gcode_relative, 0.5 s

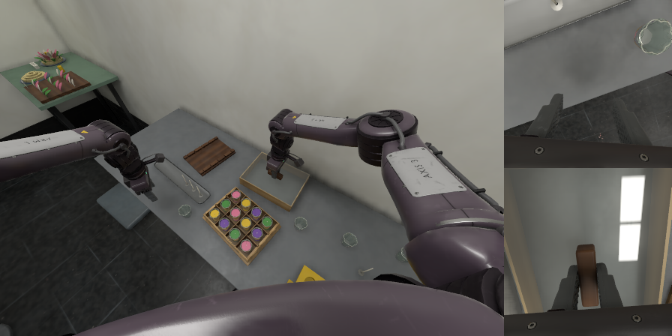R 590 -189 920, 1 0 -100, -74 67 0, 20. L 545 311 969, 0 0 -100, -95 -31 0, 58. Base. Head -9 52. Camera 133 -11 1573, 61 -9 -79, -15 -99 0

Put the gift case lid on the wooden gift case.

T1 G91 G1 X-2.1 Y2.5 Z49.5 A0.0 B0.0 C0.0 S8.3
